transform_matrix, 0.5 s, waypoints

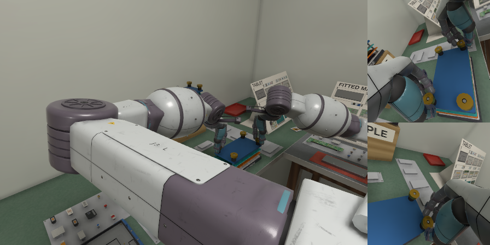R 586 -412 965, 0 0 -100, 65 -76 0, 19, tips 13 36 152, 34 78 154, 8 75 152. L 667 -231 962, 0 0 -100, -53 85 0, 22, tips 20 -35 152, 35 -78 154, 8 -77 154. Base. Camera 151 390 1466, 69 -58 -44, -65 -76 -3
right matrix: 0.761 0.648 0.004 0.586 0.648 -0.761 0.004 -0.412 0.005 0.000 -1.000 0.965; gripper: 0.019; thumb: 0.013 0.036 0.152; index: 0.034 0.078 0.154; middle: 0.008 0.075 0.152
left matrix: -0.850 -0.526 0.001 0.667 -0.526 0.850 -0.002 -0.231 0.000 -0.002 -1.000 0.962; gripper: 0.022; thumb: 0.020 -0.035 0.152; index: 0.035 -0.078 0.154; middle: 0.008 -0.077 0.154
base: 0.000 0.000 0.000

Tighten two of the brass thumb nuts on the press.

right matrix: 0.761 0.649 -0.004 0.587 0.649 -0.761 0.001 -0.412 -0.003 -0.003 -1.000 0.980; gripper: 0.036; thumb: 0.022 0.029 0.153; index: 0.034 0.085 0.154; middle: 0.008 0.085 0.154
left matrix: -0.704 -0.711 0.001 0.666 -0.711 0.704 -0.003 -0.230 0.001 -0.003 -1.000 0.965; gripper: 0.036; thumb: 0.020 -0.029 0.152; index: 0.034 -0.084 0.154; middle: 0.009 -0.086 0.154
